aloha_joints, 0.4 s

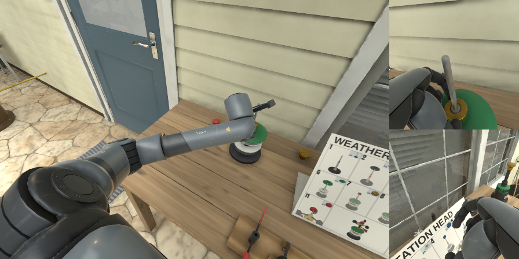R joints 23 68 -13 126 39 -89 115, 595 -324 1082, 46 34 -82, 48 -87 -9, 25, tips 17 18 108, 26 74 109, 6 44 75, -13 40 67. L joints 33 40 -38 102 19 -74 98, 671 172 915, 26 -39 -88, -76 -65 6, 16, tips 17 -24 107, 26 -67 109, 6 -44 69, -13 -40 61. Torso joints 644. Base. Head 36 44. Camera 116 48 1403, 58 42 -69, 58 -81 0
[0.568, 0.704, -0.656, 1.772, 0.328, -1.299, 1.719, 0.16, 0.017, -0.024, 0.107, 0.026, -0.067, 0.109, 0.006, -0.044, 0.069, -0.013, -0.040, 0.061, 0.393, 1.185, -0.225, 2.195, 0.673, -1.559, 1.999, 0.26, 0.017, 0.018, 0.108, 0.026, 0.074, 0.109, 0.006, 0.044, 0.075, -0.013, 0.040, 0.067, 0.644, 0.000, 0.000, 0.000, 0.622, 0.768]

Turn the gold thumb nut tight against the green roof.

[0.663, 0.862, -0.630, 1.633, 1.046, -0.969, 0.820, 0.00, 0.018, -0.031, 0.105, 0.025, -0.056, 0.104, 0.006, -0.044, 0.064, -0.013, -0.041, 0.058, 0.394, 1.184, -0.227, 2.192, 0.671, -1.558, 1.999, 0.26, 0.017, 0.018, 0.108, 0.027, 0.074, 0.109, 0.006, 0.044, 0.075, -0.013, 0.041, 0.066, 0.645, 0.000, 0.000, 0.000, 0.621, 0.768]
